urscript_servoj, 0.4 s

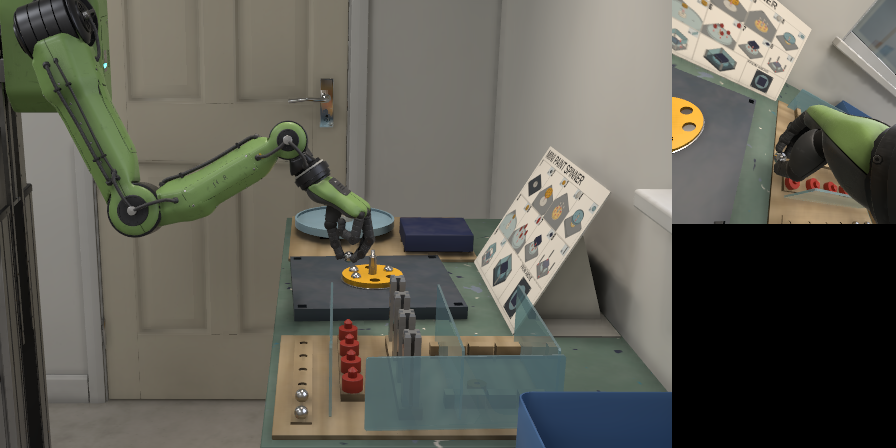R joints 20 13 101 -86 20, 572 -261 144, 0 0 -100, 94 -35 0, 13, tips 14 33 124, 24 61 125, 6 60 126, -10 42 58. Torso joints 760. Base. Camera 424 -1821 627, 8 96 -27, 100 -8 1
servoj([0.3457, 0.2201, 1.7584, -1.4963, 0.3496])
rq_move(221)
set_thumb([0.014, 0.033, 0.124])
set_index([0.024, 0.061, 0.125])
set_middle([0.006, 0.060, 0.126])
set_ring([-0.010, 0.042, 0.058])
set_torso([0.760])
set_base([0.000, 0.000, 0.0000])

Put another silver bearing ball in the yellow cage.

servoj([0.4047, 0.0448, 1.5654, -1.3237, 0.0743])
rq_move(255)
set_thumb([0.016, 0.040, 0.122])
set_index([0.023, 0.058, 0.124])
set_middle([0.006, 0.057, 0.124])
set_ring([-0.010, 0.041, 0.058])
set_base([0.000, 0.000, -0.0003])
